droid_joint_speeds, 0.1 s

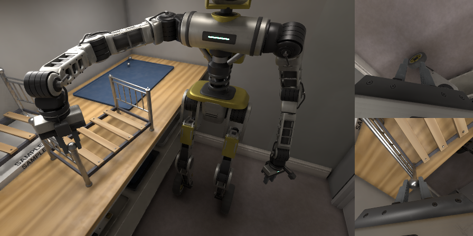R joints 80 39 -75 62 -101 94 -34, 566 -302 994, 0 0 -100, -83 56 0, 25. L joints -32 18 -2 64 -153 32 -146, 49 350 512, 0 0 -100, 71 -71 0, 30. Torso joints 471. Base. Camera 827 150 1430, -73 -31 -62, -39 92 0

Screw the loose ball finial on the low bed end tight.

[-0.04, -0.02, 0.08, 0.01, -0.07, 0.06, 2.09, 0.86, 0.00, 0.00, 0.00, 0.00, 0.01, -0.01, 0.00, 0.72, 0.000, 0.000, 0.000, 0.00]
